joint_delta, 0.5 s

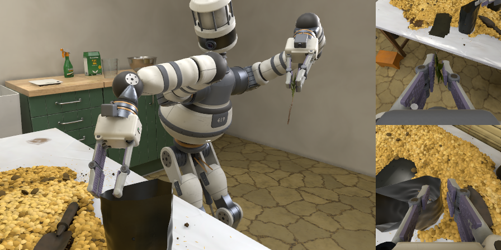R joints 135 7 -85 89 105 -55 121, 430 -674 172, 47 -53 -71, -75 -66 0, 32. L joints 139 11 97 76 -70 -57 2, 485 -142 320, 29 -71 -64, -92 -38 0, 13. Torso joints 373. Camera 953 -924 451, -73 63 -27, 66 75 -1

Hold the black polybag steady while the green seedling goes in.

R481504502497520500496500 L499500500500500500500499
